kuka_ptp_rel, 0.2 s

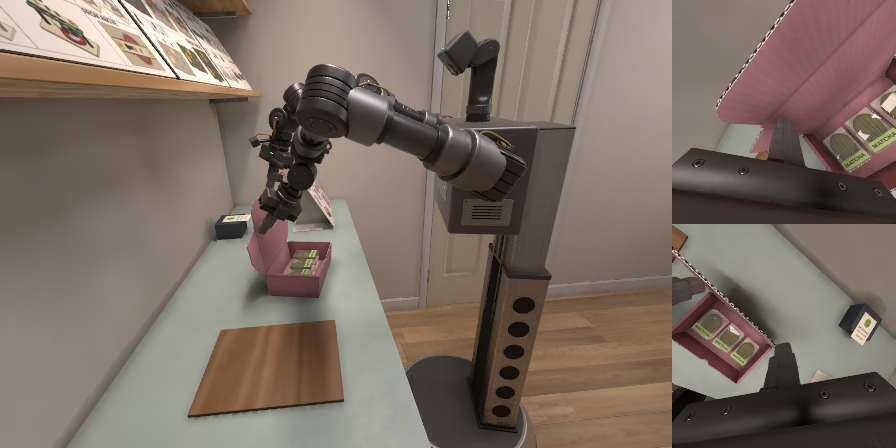R joints 121 -15 -125 51 -65 32 -81, 674 25 302, 34 1 -94, 83 -47 30, 0. L joints 118 21 -125 107 -56 -21 -66, 647 184 210, 64 2 -77, -65 -52 -55, 0. Torso joints 754. Base. Camera 277 968 552, 18 -91 -37, -98 -17 -5

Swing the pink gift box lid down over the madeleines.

R: PTP_REL {A1 0.57, A2 1.75, A3 2.40, A4 4.89, A5 -0.46, A6 -2.73, A7 2.40}
L: PTP_REL {A1 -0.20, A2 0.00, A3 -0.04, A4 -0.48, A5 0.22, A6 0.17, A7 -0.43}
L: GRIP(0.4)
